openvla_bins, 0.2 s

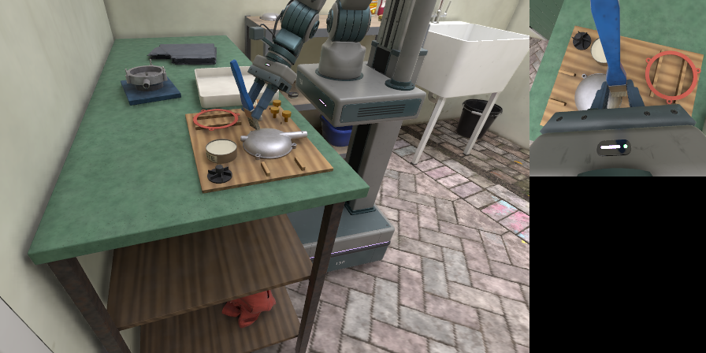R -31 -158 694, -49 85 19, -61 -49 62, 31. Base. Camera 1195, 3 -80 -60

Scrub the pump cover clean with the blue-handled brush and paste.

126 129 127 128 128 128 50 128 128 128
